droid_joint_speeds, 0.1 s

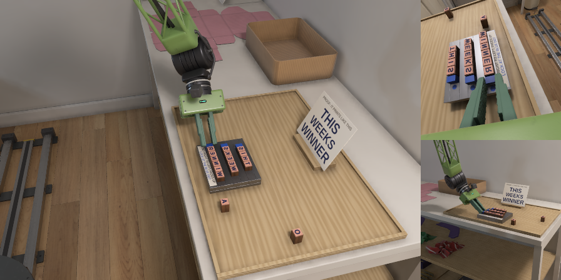R joints -15 49 105 -60 59 150, 839 27 35, 5 -76 -65, -100 -6 0, 16. Torso joints 607. Camera 725 -653 651, 13 75 -65, 98 -17 -1

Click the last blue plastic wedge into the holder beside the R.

[0.00, 0.00, 0.00, 0.00, 0.00, 0.00, 0.75, 0.000]
